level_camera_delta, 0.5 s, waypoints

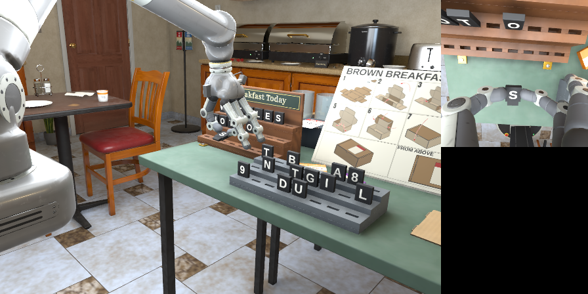R 17 261 986, 8 99 9, 71 0 -70, 24, tips 0 -27 158, 30 105 171, 0 21 160, -30 106 171. Base. Camera 340, 0 29 96, 100 -1 0

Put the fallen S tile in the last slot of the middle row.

R531461498528501471485t500502499i500500500m500496498r500501500
